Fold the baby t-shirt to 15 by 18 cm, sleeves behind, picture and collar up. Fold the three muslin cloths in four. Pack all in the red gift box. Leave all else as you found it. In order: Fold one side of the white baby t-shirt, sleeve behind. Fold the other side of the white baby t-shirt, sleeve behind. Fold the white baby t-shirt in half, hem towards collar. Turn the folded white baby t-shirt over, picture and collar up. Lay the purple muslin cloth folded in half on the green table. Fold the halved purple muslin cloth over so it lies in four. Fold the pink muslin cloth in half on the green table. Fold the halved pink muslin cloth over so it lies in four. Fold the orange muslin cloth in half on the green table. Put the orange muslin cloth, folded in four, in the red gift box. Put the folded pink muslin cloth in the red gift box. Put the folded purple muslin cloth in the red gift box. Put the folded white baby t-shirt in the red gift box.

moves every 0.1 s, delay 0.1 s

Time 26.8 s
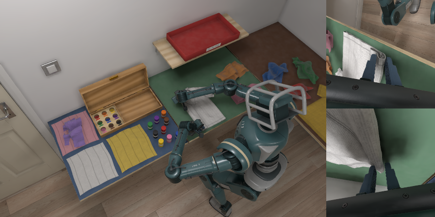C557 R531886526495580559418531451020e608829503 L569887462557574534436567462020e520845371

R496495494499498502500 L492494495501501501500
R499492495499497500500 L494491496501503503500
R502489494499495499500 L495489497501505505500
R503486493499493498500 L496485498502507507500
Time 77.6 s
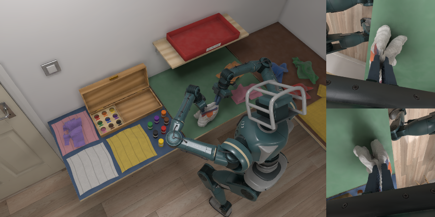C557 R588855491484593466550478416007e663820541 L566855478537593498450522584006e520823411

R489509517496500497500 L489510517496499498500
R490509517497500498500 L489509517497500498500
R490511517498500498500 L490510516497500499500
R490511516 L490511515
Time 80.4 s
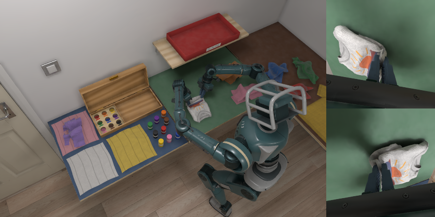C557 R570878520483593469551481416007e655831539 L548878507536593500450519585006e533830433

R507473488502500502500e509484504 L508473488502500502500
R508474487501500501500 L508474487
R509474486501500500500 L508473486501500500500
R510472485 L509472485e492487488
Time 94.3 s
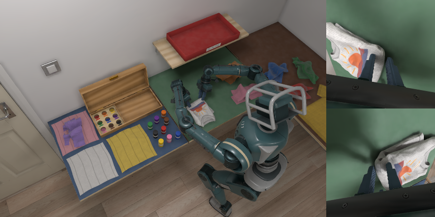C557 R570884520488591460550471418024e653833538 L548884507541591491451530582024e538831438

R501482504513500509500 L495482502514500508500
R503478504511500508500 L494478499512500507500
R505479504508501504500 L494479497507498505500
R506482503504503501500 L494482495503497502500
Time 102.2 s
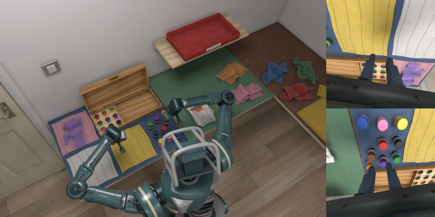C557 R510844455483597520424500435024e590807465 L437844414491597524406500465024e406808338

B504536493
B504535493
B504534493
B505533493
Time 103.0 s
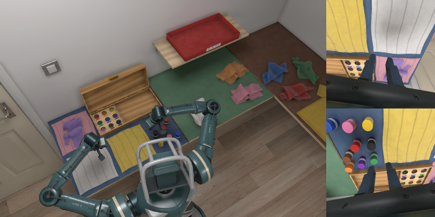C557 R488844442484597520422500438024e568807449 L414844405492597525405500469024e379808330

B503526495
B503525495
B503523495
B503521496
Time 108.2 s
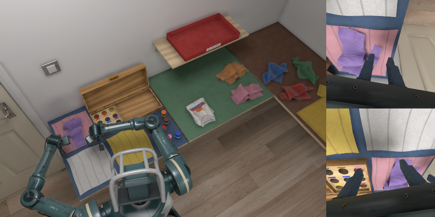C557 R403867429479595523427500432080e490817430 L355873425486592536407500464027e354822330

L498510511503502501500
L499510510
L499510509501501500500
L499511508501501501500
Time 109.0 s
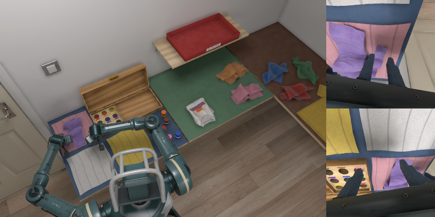C557 R403867429479595523427500432080e490817430 L353882432486591540405500467027e357827335

L499514505
L499515504
L499512504
L500508503
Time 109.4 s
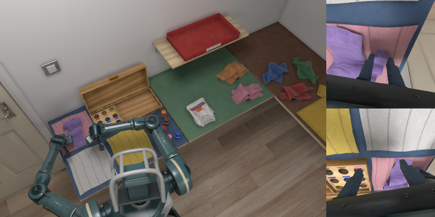C557 R403867429479595523427500432080e490817430 L353888434486591540405500467027e358829338

L500504501
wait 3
L500501500
L500502500
L500503500
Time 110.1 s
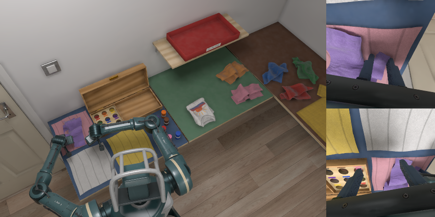C557 R403867429479595523427500432080e490817430 L353890435486590540405500467027e359830339

L500504500
hold
hold
L500504499500500500490
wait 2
L499504500499500500497
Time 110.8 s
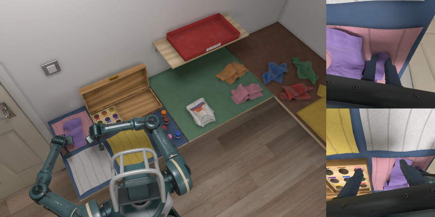C557 R404867429479595523427500432080e490817430 L353890435486590541405500467018e359830338

hold
hold
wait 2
L500504500500500500492
L500504500500500500492
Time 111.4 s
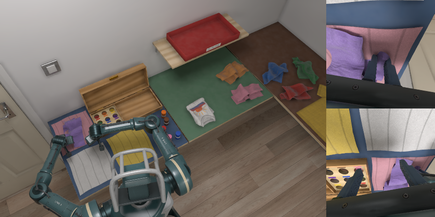C557 R404867429479595523427500432080e490817430 L353890435486590540405500467016e359830339

L499504499
L499504499499500500495
hold
hold
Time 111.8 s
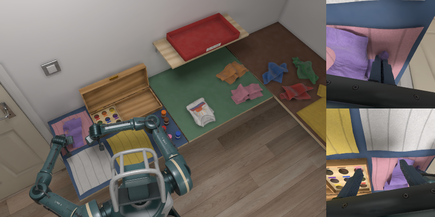C557 R404867429479595523427500432080e490817430 L353890435486590541405500468002e359830339

hold
hold
R497502500501500500460 L499503499500500496500
R494504500501500501460 L499502499501500492500
R491506500502500502460 L499500499503501488500
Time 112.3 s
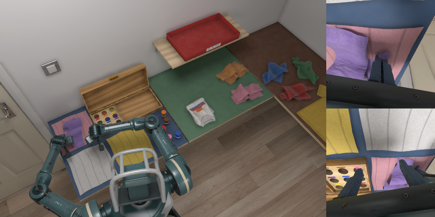C557 R403867428479595523427500432074e489817429 L353890435489591541405504468002e359830339

R489507500503500503460 L499498499504501486500
R487508500503501503466 L500496500504501485500
R487508500502501503500 L500496500503501485500
R487508500502500503500e492502495 L500496500503501487500
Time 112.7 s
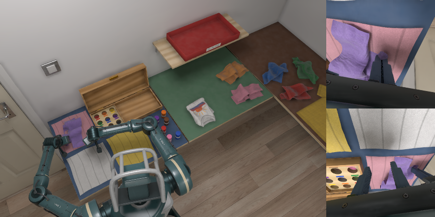C557 R398870429475593527426500433038e487818428 L353888435508589545408524470002e358833336

R488508500503500502500e490502494 L500497500503501488500
R487508501503501502500e490502493 L500496500503501489500
R487509501503501503500 L500498500502501490500
R487509501503500503500 L500499500502501491500
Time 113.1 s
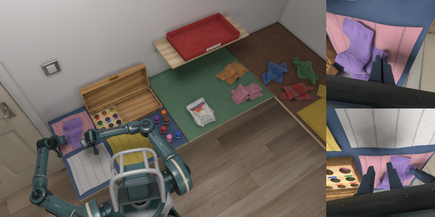C557 R392874429473591531426500433027e483820425 L353887435524584548413541472002e358835336

R487509501502500502500 L500498500502501493500
R486510502502500502500 L500499500502501493500
R486510502503500503500 L500500500501501494500
R486510502503501503500 L500500500501501494500
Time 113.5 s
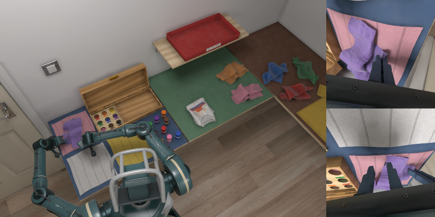C557 R387878430470589534426500433027e479822422 L353887435534580550418551475002e359838337

R486511502502501502500 L500499500501501494500
R486511502502500502500 L500499500501501495500
R486511503503500503500 L500500500501501496500
R486511503 L500500500501501497500
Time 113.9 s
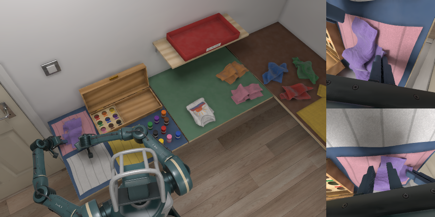C557 R381882431467586538425500434027e474825418 L353886435541576550421557477002e360839338

R486511503502500502500 L499500500501501497500
R489509502502500502500
R492507501
R496503501501501501500
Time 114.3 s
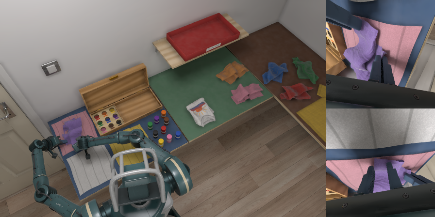C557 R376887432465584540425500434027e470829414 L353886435544574551423560478002e361839340

hold
hold
hold
R499502500
R497504500
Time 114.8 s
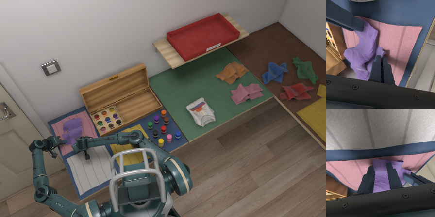C557 R375887432464584541424500435027e469830413 L353886435544574551423560478002e361839340

R497505500
R497504500
R497504500
R497504499
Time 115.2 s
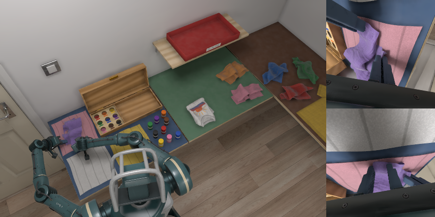C557 R374889432464584541424500435027e468831411 L353886435544574551423560478002e361839340

hold
hold
hold
R500501500500500500490
R499501500500500500490
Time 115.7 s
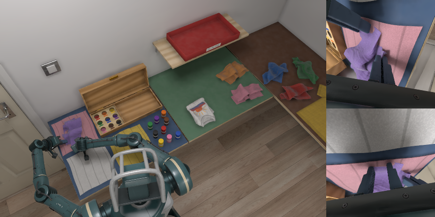C557 R373890432464584541424500435027e467831410 L353886435544574551423560478002e361839340

R500501500500500500490
hold
hold
hold
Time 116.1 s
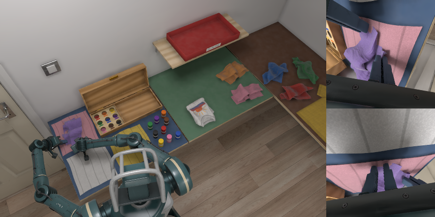C557 R373890432464584541424500435013e467831410 L353886435544574551423560478002e361839340

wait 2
R500501501500500499493
R500501501500500499493
R500501501500500500500
R500501501500500500495
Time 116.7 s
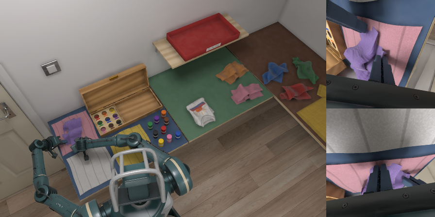C557 R373890432465584541424500435003e467831410 L353886435544574551423560478002e361839340

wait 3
R500501500
hold
hold
R501498499499500500500
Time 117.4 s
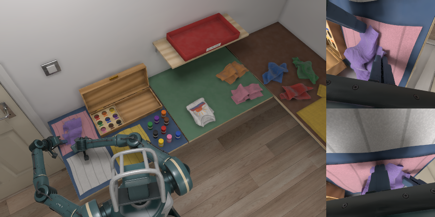C557 R373890432465584541424500435000e467831410 L353886435544574551423560478002e361839340

R502495499498500499500
R502492499498500498500
R502492499
R501492498499500499500
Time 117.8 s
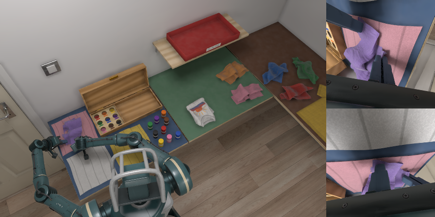C557 R374888432466585539424500434000e467830410 L353886435544574551423560478002e361839340

R502493498498500498500
R501495498
hold
hold
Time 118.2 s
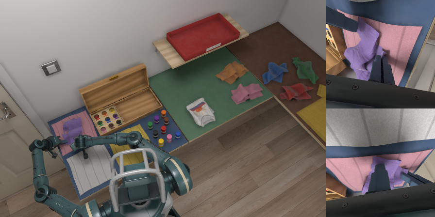C557 R374885431468587538425500434000e467829410 L353886435544574551423560478002e361839340

hold
R500500500500500500540
hold
hold
hold
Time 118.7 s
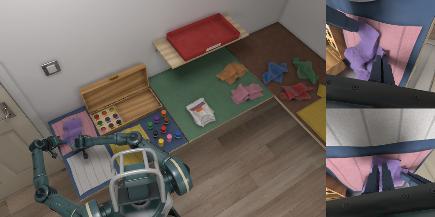C557 R374885431468587538425500434012e467829410 L353886435544574551423560478002e361839340

hold
hold
hold
hold
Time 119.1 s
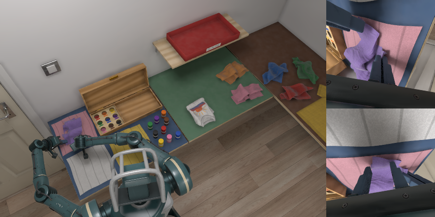C557 R374885431468587538425500434040e467829410 L353886435544574551423560478002e361839340

hold
hold
R500500501500500500482
hold
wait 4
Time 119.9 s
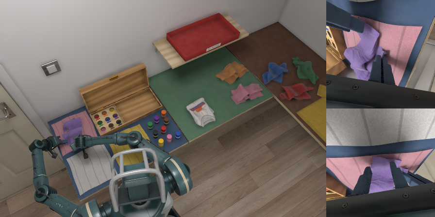C557 R374885431468587538425500434038e467829410 L353886435544574551423560478002e361839340

hold
hold
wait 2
R499501500501501501500
R498502501503502503500
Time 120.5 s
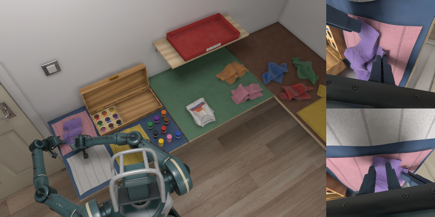C557 R374885431468587538425500434022e467829410 L353886435544574551423560478002e361839340

R497504501504503504500
R497504502504503504500e499499499
R497505501503502502500
R498504502502502501500
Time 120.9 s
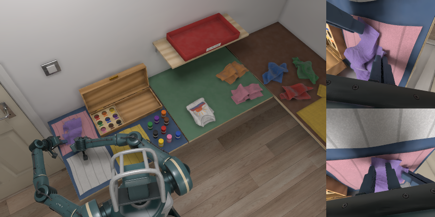C557 R373887432465583543422500437022e467829410 L353886435544574551423560478002e361839340

R498505502
R498505501
R499506501
R499506501
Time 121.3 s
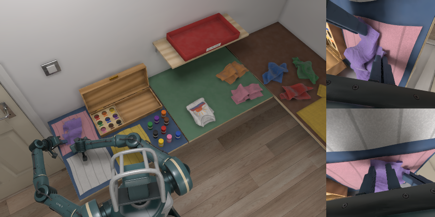C557 R372889432465582546421500439022e466830409 L353886435544574551423560478002e361839340

R499505501
R500504500
hold
hold
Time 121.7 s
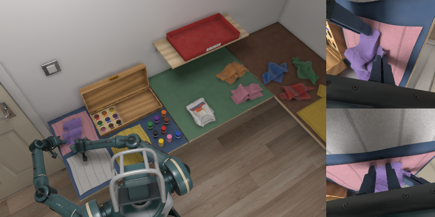C557 R372890433465582546421500439022e466831408 L353886435544574551423560478002e361839340

R500504500499500500490
hold
hold
hold
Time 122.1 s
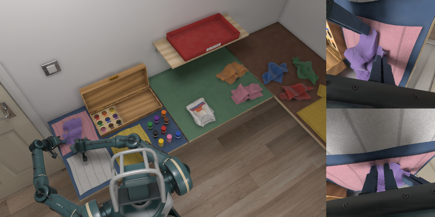C557 R372890432464582545421500439013e466831408 L353886435544574551423560478002e361839340

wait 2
R500505501499500500511
hold
R500505501499500500500
R501505501499500500500
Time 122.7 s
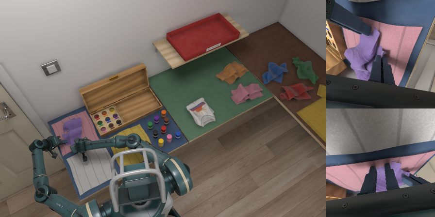C557 R371890432463582545421499438023e466831408 L353886435544574551423560478002e361839340

hold
R501505501499501500500
hold
hold
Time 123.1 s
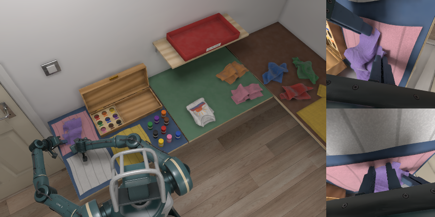C557 R371890432463581545421498438023e466831408 L353886435544574551423560478002e361839340

R501505501499500500490
hold
hold
hold
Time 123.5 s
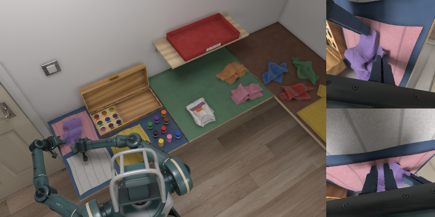C557 R372890433463581545421498439014e467831409 L353886435544574551423560478002e361839340

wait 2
L498498498
L496496496500499501500
L494493493
L493491491500498502500
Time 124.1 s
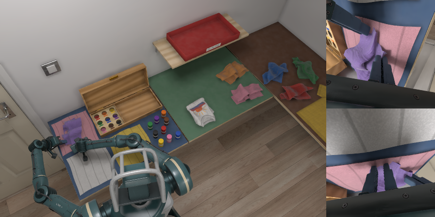C557 R372890433463581545421498439014e466831409 L352885434544574551423560478002e360839338

L493490491500498502500
L492491491500498502500
L492492491500497502500e493492486
L492491490500497502500
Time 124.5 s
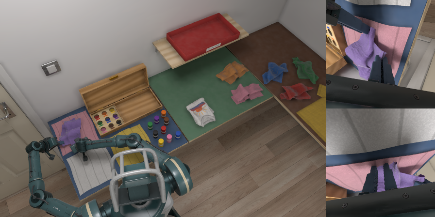C557 R372890433463581545421498439014e466831409 L349881430539576552422557476002e357837333

R499505499 L492491489500498502500
L492493490499498502500
L491493490499498502500
L492493489499497502500
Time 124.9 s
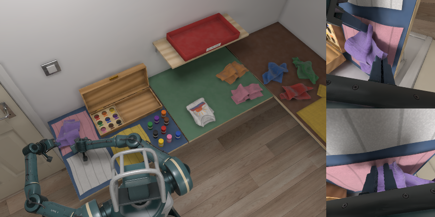C557 R372890433463581545421498439014e466831409 L346877426534577553421554472002e355834327

L492493489500497502500
L492493489499498502500
L492493489499498502500
L491494489499497502500
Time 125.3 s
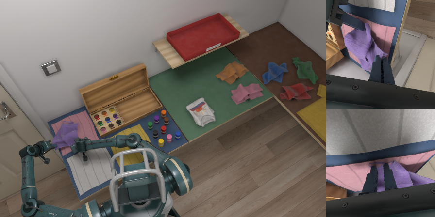C557 R372890433463581545421498439014e466831409 L343874421530579554420551469002e353832321

L492495489499497502500
L492495489499498502500
L494497491499498502500
L495498493
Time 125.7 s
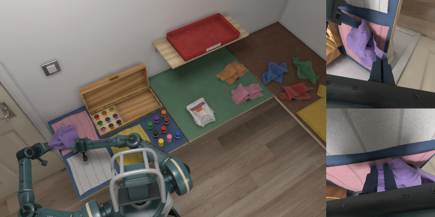C557 R372890433463581545421498439014e466831409 L339871416525580554420548465002e352831316

L497499497499499501500
hold
hold
hold
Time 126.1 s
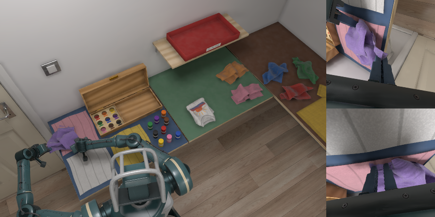C557 R372890433463581545421498439014e466831409 L338870414523581553419547464002e351830315

hold
hold
L499502500
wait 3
L498501499
L497501496
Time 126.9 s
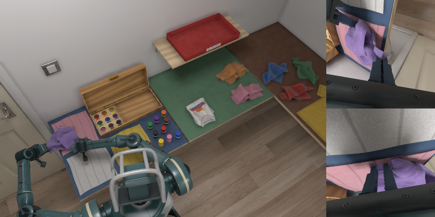C557 R372890433463581545421498439014e466831409 L338871414523581553419547464002e351830315

L497502493499499501500
L496502491
L495502491498499501500
L495502491498499501500
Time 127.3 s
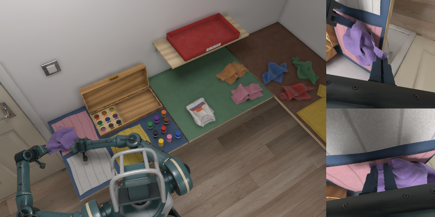C557 R372890433463581545421498439014e466831409 L337871411521582553419545463002e351830312

L496502491498499502500
L495502490
L495502491499499501500
L496502492499499501500
